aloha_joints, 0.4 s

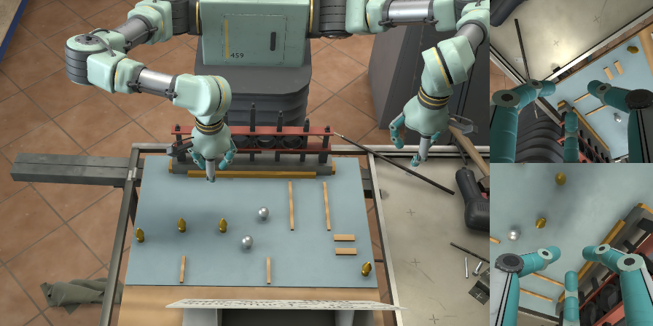R joints 109 25 -96 100 -106 108 38, 469 -82 185, -2 0 -100, -100 -2 2, 32, tips 0 -24 146, 21 12 146, -21 12 146. L joints 135 53 -120 93 -104 118 -8, 468 361 273, 0 0 -100, 100 -5 0, 46, tips 0 31 147, 26 -15 146, -27 -16 146. Torso joints 385. Base. Camera 1276 20 1186, -64 -2 -77, -4 100 0
[2.358, 0.927, -2.099, 1.627, -1.819, 2.063, -0.140, 0.32, 0.000, 0.031, 0.147, 0.026, -0.015, 0.146, -0.027, -0.016, 0.146, 1.910, 0.435, -1.683, 1.754, -1.851, 1.886, 0.670, 0.23, 0.000, -0.024, 0.146, 0.021, 0.012, 0.146, -0.021, 0.012, 0.146, 0.385, 0.000, 0.000, 0.000]

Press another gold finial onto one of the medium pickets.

[2.359, 0.926, -2.099, 1.628, -1.819, 2.065, -0.140, 0.32, 0.000, 0.031, 0.147, 0.027, -0.015, 0.146, -0.026, -0.016, 0.146, 1.764, 0.327, -1.747, 1.532, -1.928, 1.765, 0.606, 0.22, 0.000, -0.024, 0.146, 0.022, 0.012, 0.146, -0.021, 0.012, 0.147, 0.385, 0.000, 0.000, 0.000]
